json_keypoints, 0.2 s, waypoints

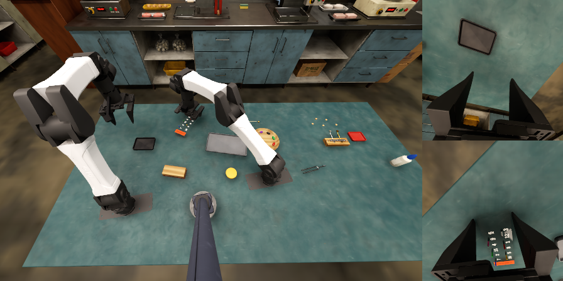R 498 -29 832, -3 2 -100, -59 -81 0, 75. L 397 296 941, -2 1 -100, 4 100 1, 75. Camera -92 -13 1451, 53 -10 -84, -19 -98 0
{"right": {"points": [500.9, -30.5, 952.2, 525.6, 9.7, 832.1, 469.8, -67.1, 832.4]}, "left": {"points": [399.4, 294.7, 1061.4, 398.8, 343.7, 942.0, 395.1, 248.8, 940.8]}}

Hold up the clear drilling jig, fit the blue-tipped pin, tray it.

{"right": {"points": [501.6, -31.1, 952.4, 518.9, -0.4, 832.6, 478.1, -56.6, 832.4]}}
